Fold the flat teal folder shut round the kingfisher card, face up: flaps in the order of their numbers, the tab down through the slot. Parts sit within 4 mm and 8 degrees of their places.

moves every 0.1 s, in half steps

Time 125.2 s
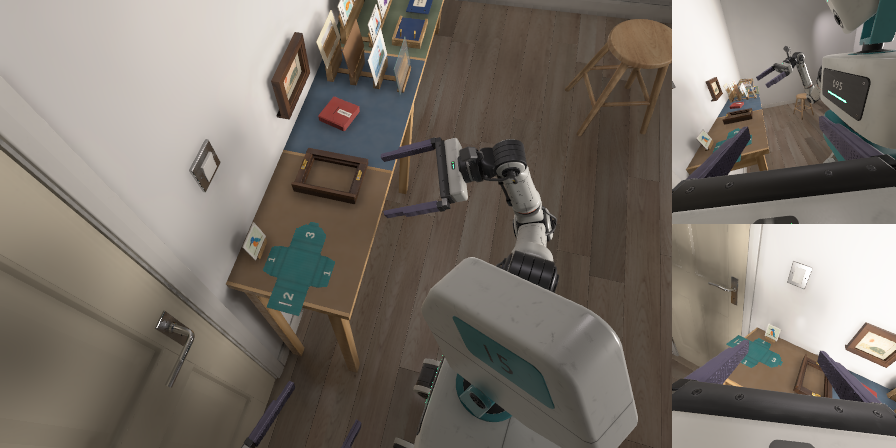C561 R506723398407537505500485599128e598767391 L474721283548523584587495451128e471765192

hold
B500500497
B500500490
B500500480
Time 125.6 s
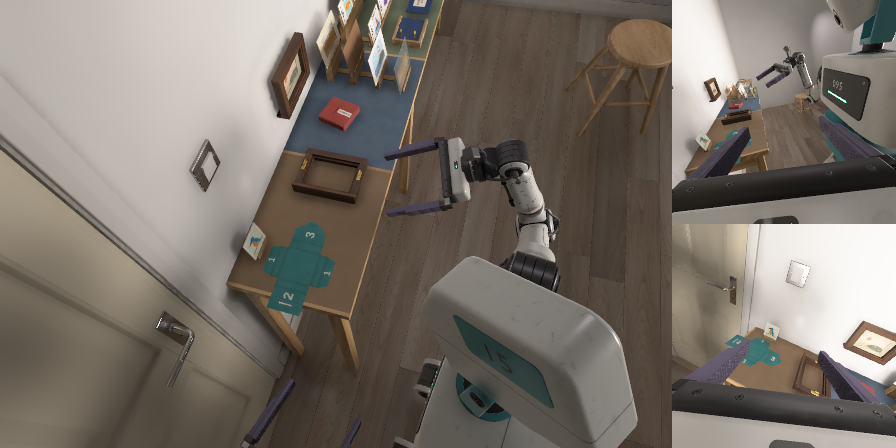C561 R508723399407537507502485599128e599767390 L474721284550523583586495450128e470765193

B500500471
R503500501 L501500502 B500500461
B500500453
B500500445
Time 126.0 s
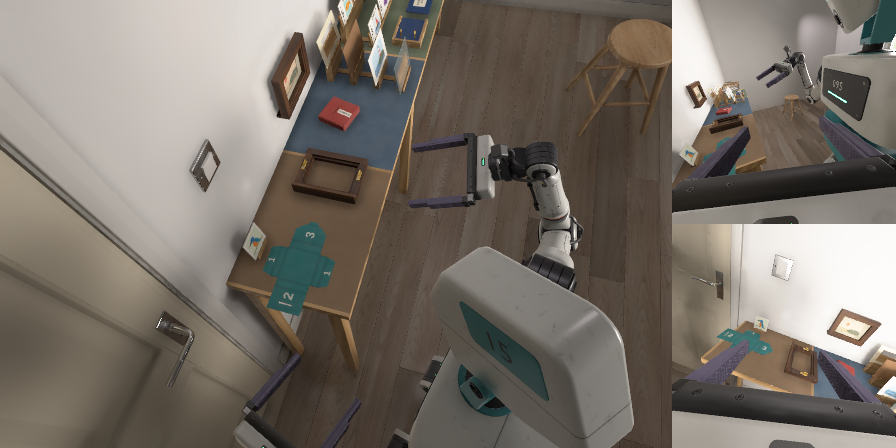C561 R522723404409537517512485598128e612767385 L475721294559523578580495441128e461765204

B500500438
B500500432
B500500428
R502500499 B500500425
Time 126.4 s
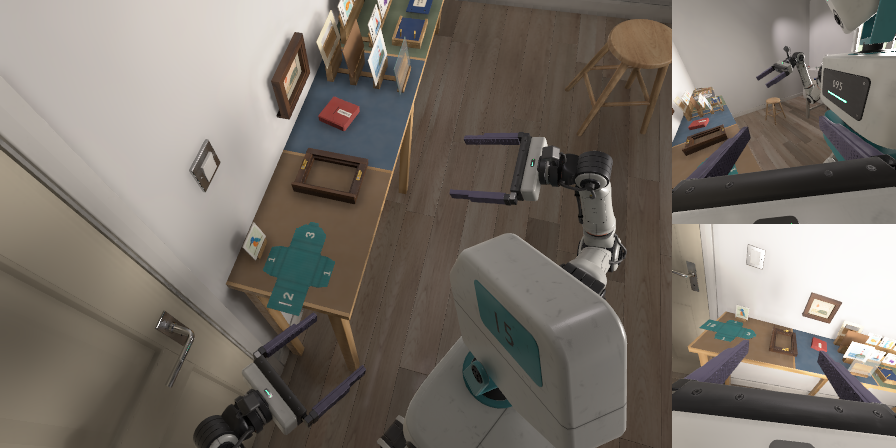C561 R552723408415537538535485593128e633767371 L481721312575523562564495423128e448765225

B500500422
B500500421
L501500502 B500500421
L500500500500500500500 B500500423
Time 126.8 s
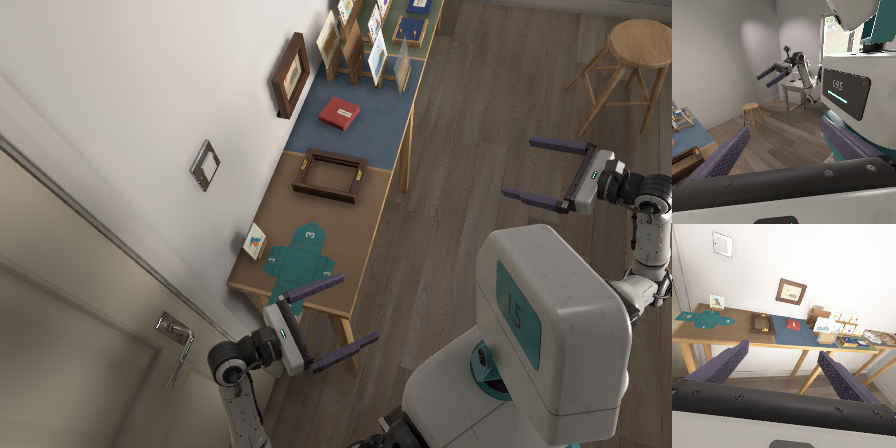C561 R584723406427537557556485581128e653767350 L492721330588523542544495410128e439765253

L500500500 B500500426
B500500430
B500500435
B500500441
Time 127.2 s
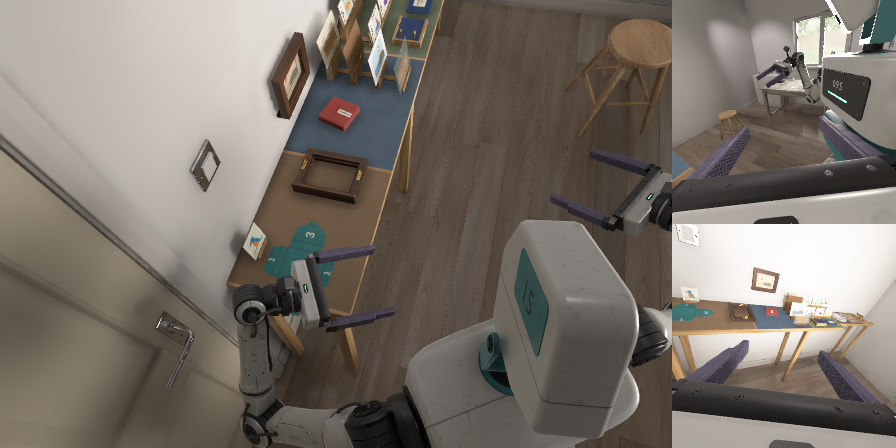C561 R611723397440537571572485568128e667767328 L504721342595523522524495403128e436765280

B500500447
R499500503 B500500455
B500500465
R498500501 L497500499 B500500474
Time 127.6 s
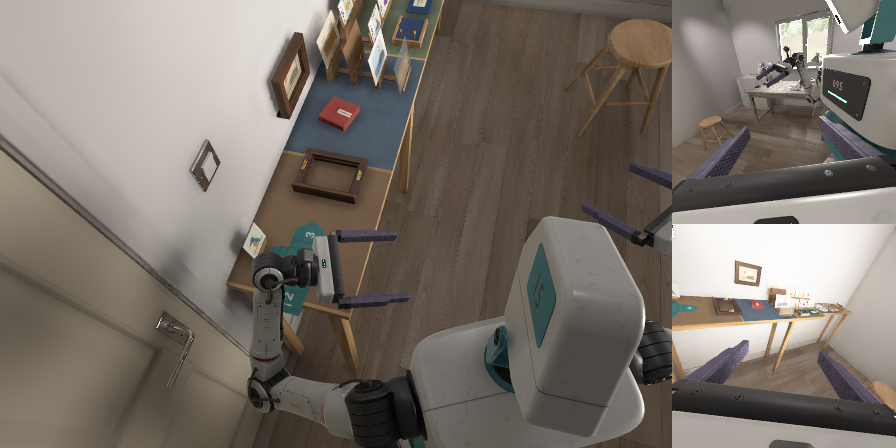C561 R626723390450537578580485558128e673767312 L513721349597523510511495401128e438765297

B500500483
R498500501
B508500499
B523500501
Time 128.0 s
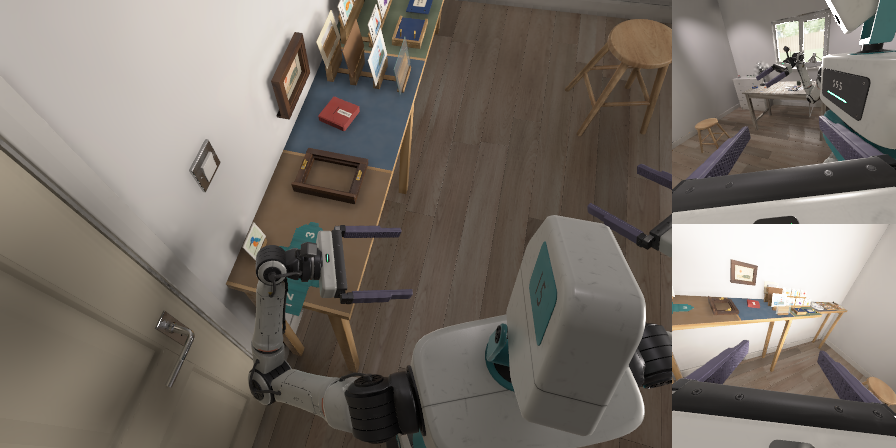C561 R627722390452536580581485556128e674767309 L514721351597523508509496401128e438765301

B538500500
B548500500
B552500500
B549500500
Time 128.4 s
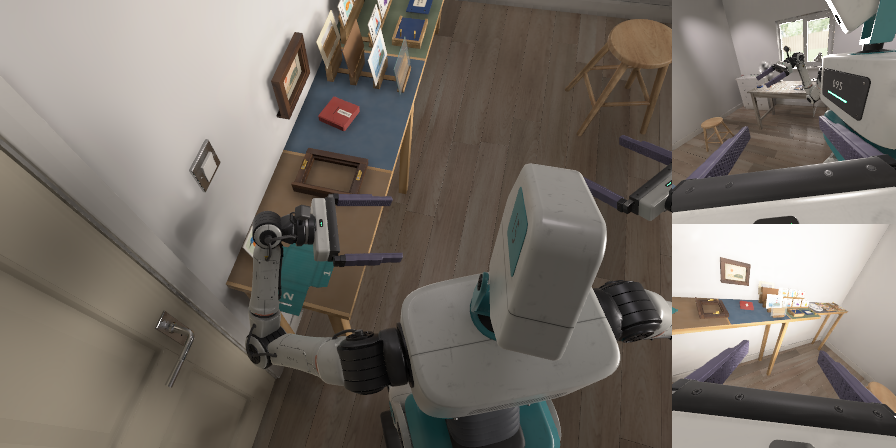C561 R623723411452537579581485556128e670767329 L510721372597523508509495401128e435765320

B539500500
B524500500
B508500502
B499500508
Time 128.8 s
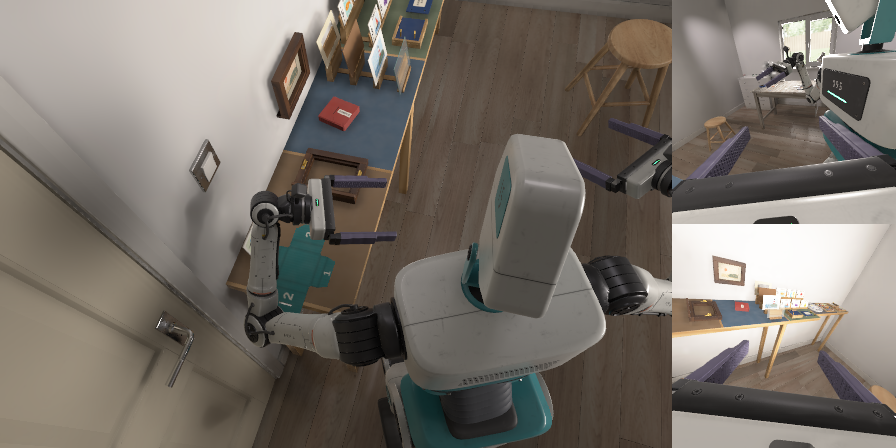C561 R621723421451537579581485557128e668767341 L509721381597523508510495401128e433765332

B498500518
B499500530
R497500503 B500500541
L497500499 B501500550
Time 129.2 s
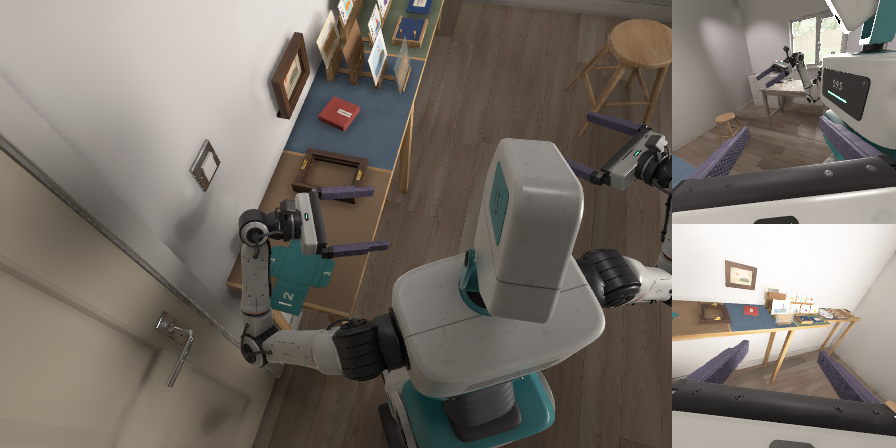C561 R610723427443537574575485565128e665767350 L502721376596523518520495402128e431765321

R498500501 B501500559
B500500566
L499500498 B500500571
R499500498 B500500574
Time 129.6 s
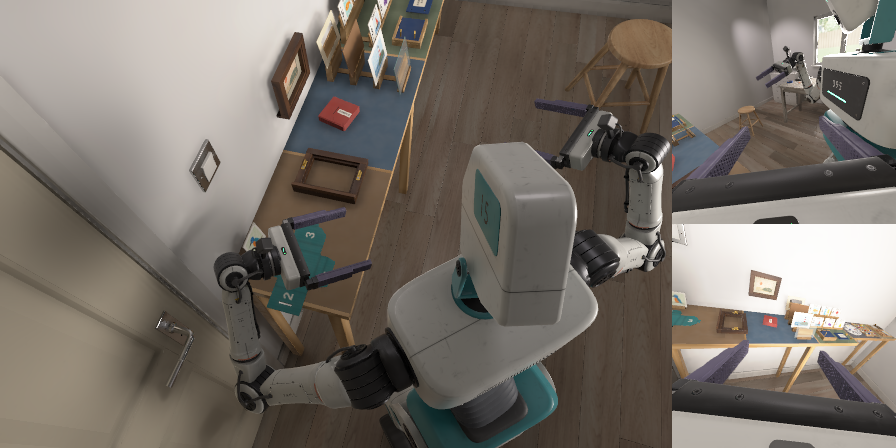C561 R584723436429537561560485579128e655767372 L488721364590523538540495408128e431765297

L500500500500498500500 B500500576
B500500576
B500500574
B500500571
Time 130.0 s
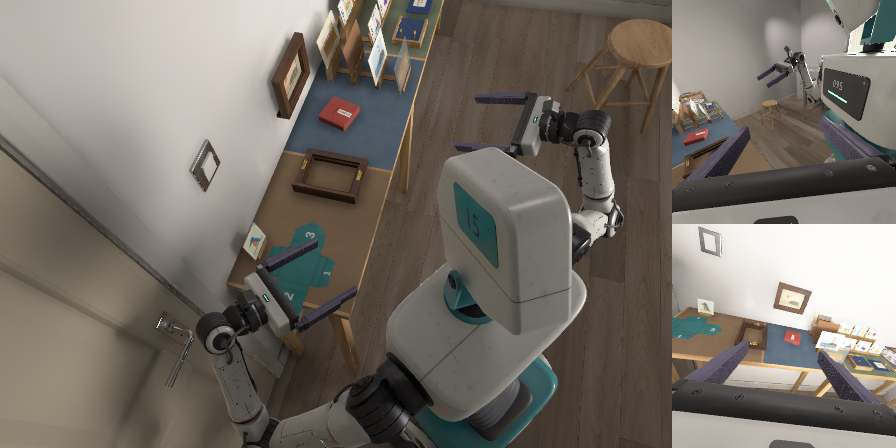C561 R553723440417537543540485590128e638767394 L477721348578523558561495421128e438765268

B500500566
B500500559
L500500500500502500500 B500500550
L501500502 B500500541
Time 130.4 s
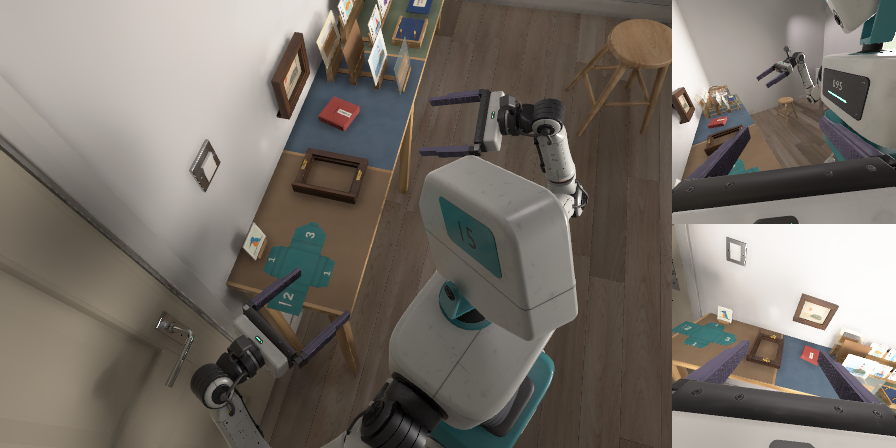C561 R531723438411537528524485596128e621767408 L472721334567523570573495432128e447765248

R503500501 B500500531
B500500519
B500500508
R503500501 L501500502
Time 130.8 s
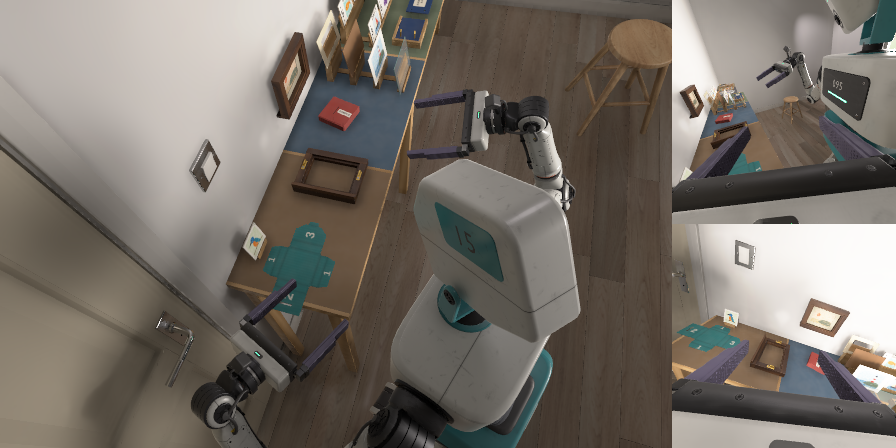C561 R525723437410537523519485597128e614767412 L471721330564523574576495435128e451765242

hold
hold
hold
hold
R500506500 L500506500
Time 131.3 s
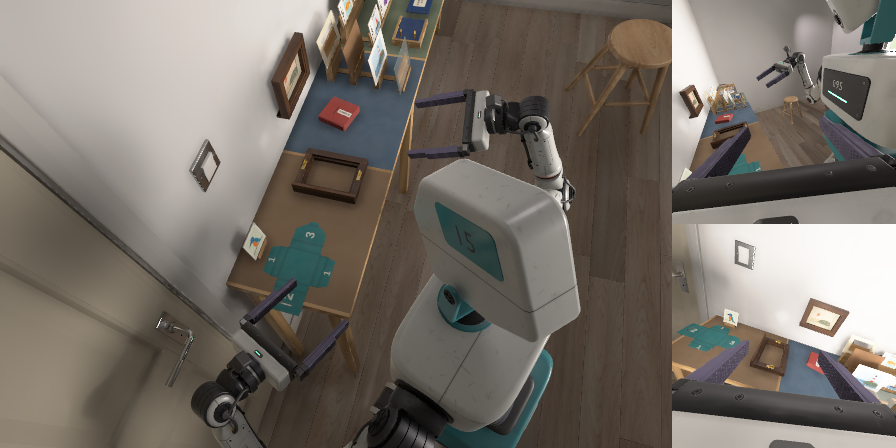C561 R525723437410537523519485597128e614767412 L471721331564523573576495435128e451765242

R500516500e500516500 L500516500e500516500
R500530500e501530504 L500530500e498530501
R500540500e501540502 L500540500e498540501
R500548500e498548494 L500548500e504546499
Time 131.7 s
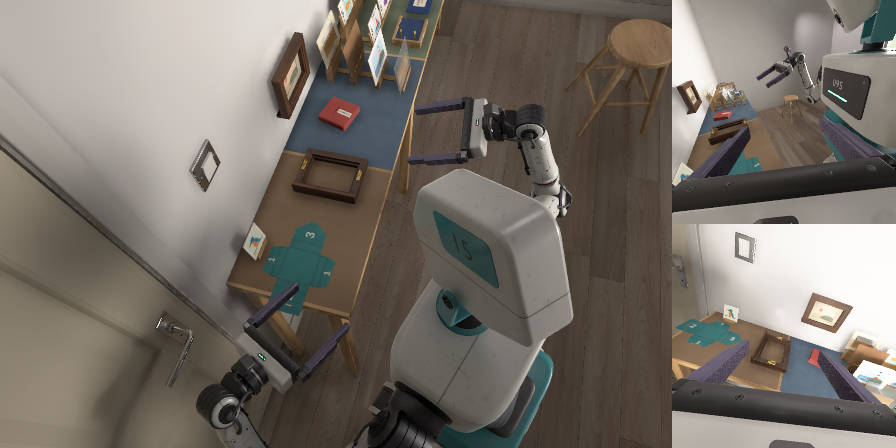C561 R525730437410537523519485597128e614773412 L471729331564523573576495435128e451771242

R500550500e499550492 L500550500e506548498
R500548500e501546496 L500548500e504544499
R500542500e500542500 L500544500e500542500
R500540500e501540502 L500540500e500540500
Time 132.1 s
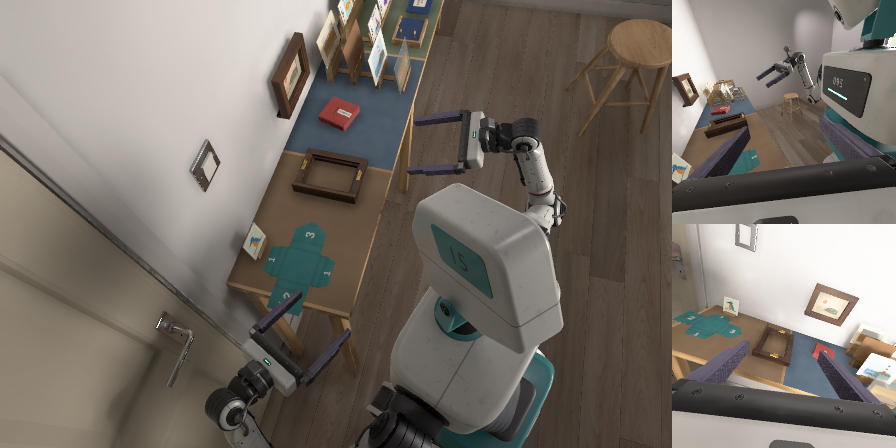C561 R525741437410537523519485597128e614784410 L471739331564523573576495435128e452782242

R500540500e500540500 L500540500e500540500
R500542500e500540500 L500540500e500540500
R500540500e501540502 L500540500e498540501
R500542500e501540502 L500540500e498540501
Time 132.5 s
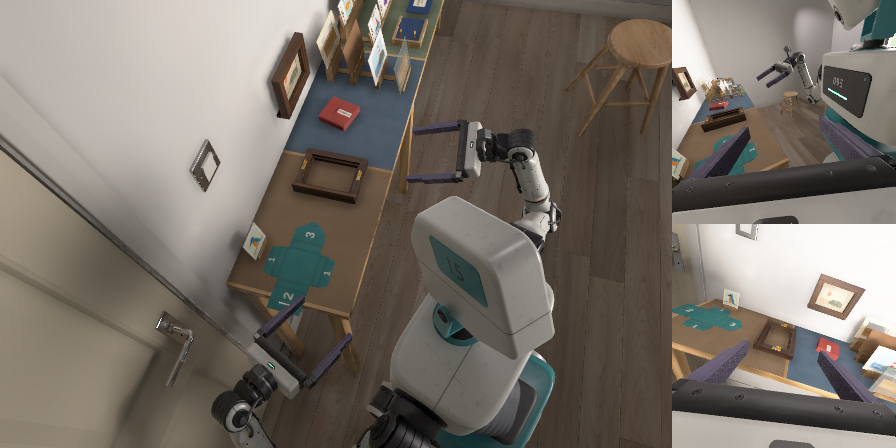C561 R525750437410537523519485597128e614793410 L471748331564523573576495435128e452791242

R501542502e500540500 L500542500e500542500
R500540500e501540502 L500540500e500540500
R500538500e499538503 L500540500e498540501
R500538500e499538504 L500538500e498538501
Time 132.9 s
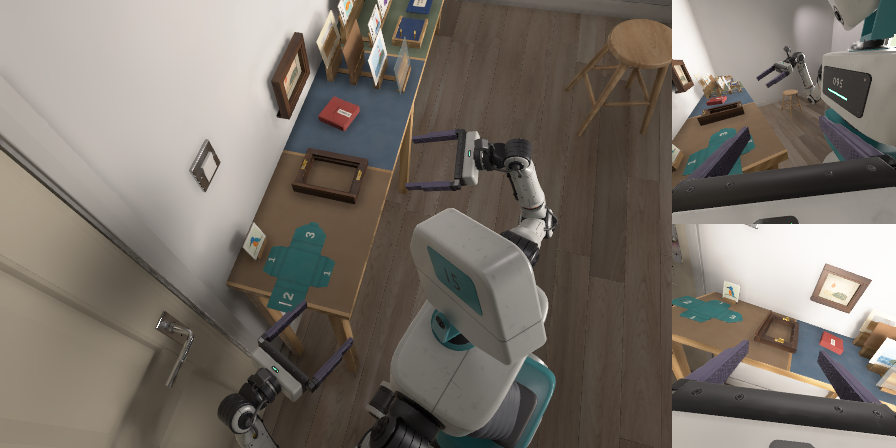C561 R525759437410537523519485597128e614802411 L471757331564523573576495435128e452800242

R500532500e502532510 L500530500e494534502
R500520500e502520512 L500520500e492524503
hold
hold
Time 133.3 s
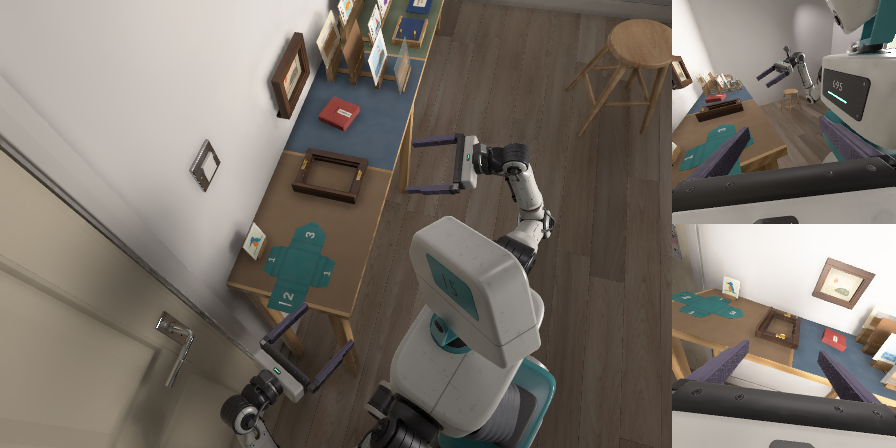C561 R525763437410537523519485597128e614807412 L471761331564523573576495435128e451805242

hold
hold
hold
R480542503 L491502512493496505500
R459578504499496498500 L480502522488490509495
